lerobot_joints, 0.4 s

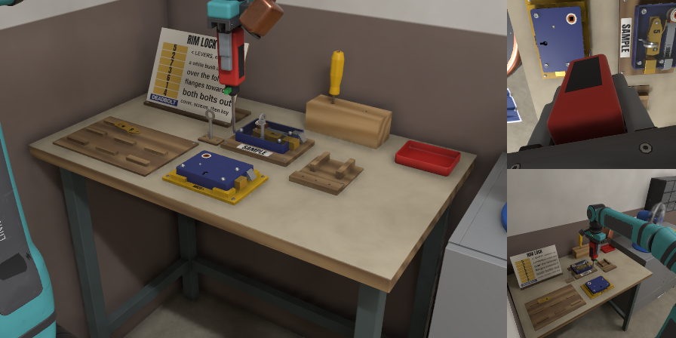R joints 12 -8 101 0 86 77, 572 -111 236, 1 0 -100, 100 1 1, 42. Camera -406 -599 582, 80 36 -47, 41 -91 0
{"j1.pos": 12.4, "j2.pos": -7.5, "j3.pos": 101.0, "j4.pos": 0.3, "j5.pos": 85.6, "j6.pos": 76.7, "grip.pos": 38}

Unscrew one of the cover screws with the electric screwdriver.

{"j1.pos": 6.1, "j2.pos": -16.3, "j3.pos": 111.4, "j4.pos": 0.5, "j5.pos": 84.5, "j6.pos": 83.0, "grip.pos": 29}
